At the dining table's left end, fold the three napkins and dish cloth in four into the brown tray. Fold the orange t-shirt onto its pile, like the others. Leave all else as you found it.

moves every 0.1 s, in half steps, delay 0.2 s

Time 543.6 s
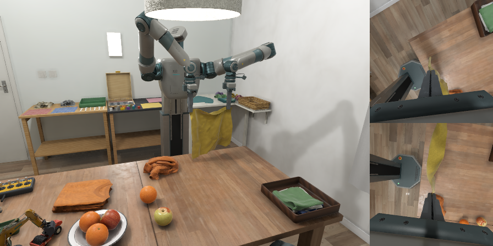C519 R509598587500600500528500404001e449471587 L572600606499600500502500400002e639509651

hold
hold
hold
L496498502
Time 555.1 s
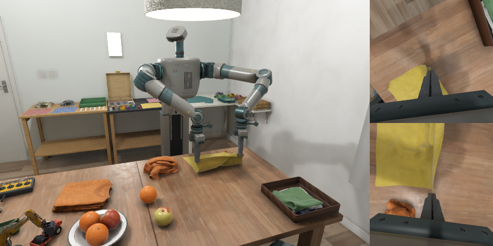C519 R518659542502600493529493405001e446544556 L586662567502600493498493400002e631549628

R483464542492500497500 L486470535492500497500
R482466548492500497500e490466501 L488470539492500497500
R482468552490498497500e492466501 L485470541490500497500e523500527
R482472554490498497500e494472501 L485476543490500497500e527516531
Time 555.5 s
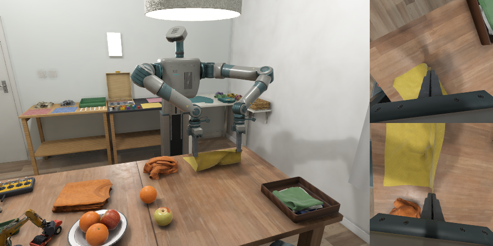C519 R515653550504599488529487405001e443538556 L584656573504599488498488401002e634546632

R480480554490500497500e494482501 L485484543490500497500e521524529
R480492552490500497500e498496502 L485494541490500497500
R480504552490500497500e490522497 L485502541488500497500e517528526
R480518554490500497500e487548494 L485514543488500497500e515550530
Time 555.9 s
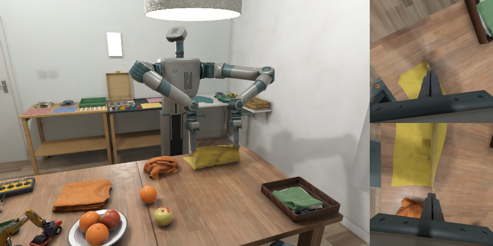C519 R513650558506598482529481406001e441534556 L582654580505598482497482402002e639548638

R480524554488500497500e491556495 L485520543488500497500e514562534
R482530550488500497500 L485524541488500497500e512570536
R485530547488500497500 L488526537488500497500e508572535
R485530545490500497500 L488528535490500497500e506572535
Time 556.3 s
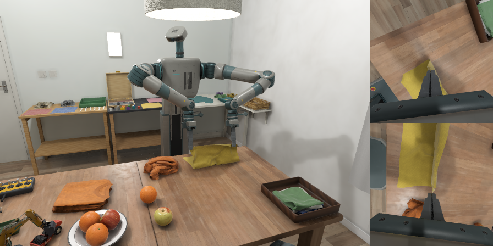C519 R510654567507597476528475408001e440542556 L580657587507597476497476403002e642558644

R485530543490500497500 L488528533490500497500e504568535
R486532539492500497500 L489528529492500497500e502566534
R486532537492500497500 L491526529492500497500e498566536
R486532533492500497500 L491528527492500497500e498564536
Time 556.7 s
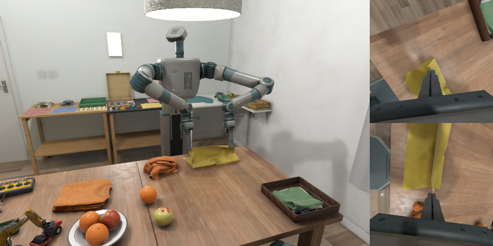C519 R507660575509595470528469409001e442549556 L578662592509595470497470405002e643570650

R488534533492500497500e499564506 L491528525492500497500e496564538
R488534531492500497500e489576509 L491528523492500497500e494562538
R489532529492500497500e489572509 L492526521492500497500e494558538
R489530525492500497500 L492524521492500497500e492552535
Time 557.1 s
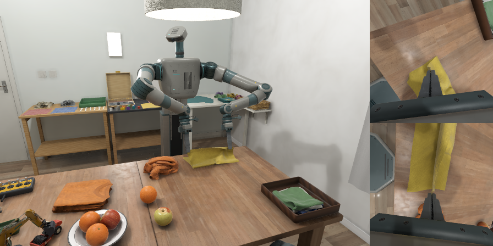C519 R506666580510594466527465411001e442560557 L577667597510594466496467406002e642581657

R489526523492500497500 L492522519492500497500e492544531
R492524521e501544510 L492520517492500499500e493536527
R491522523496500500500e493548511 L494520517e493532523
R492520521496500500500e488550513 L494518515496500500500e493530523
